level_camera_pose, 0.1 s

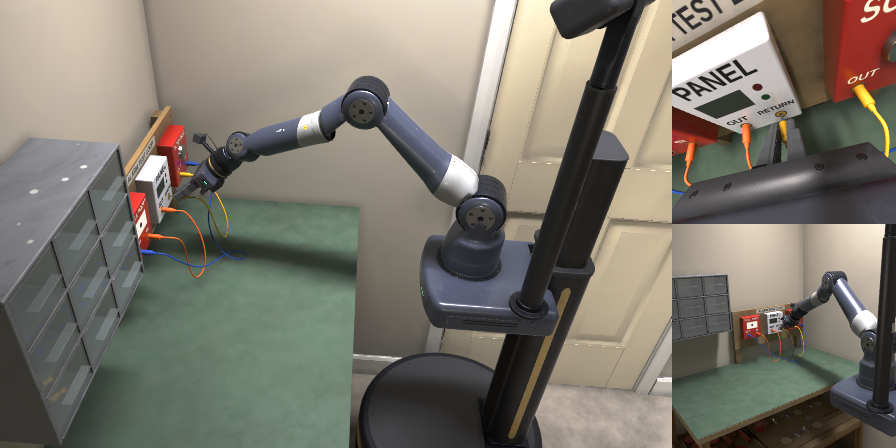R -366 865 1272, -77 64 -2, 6 10 99, 11. Base. Camera 1065, 3 60 80, 100 -4 0
R409716568423564498506510599011 B500500500

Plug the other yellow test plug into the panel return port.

R407716568423564498506510599000
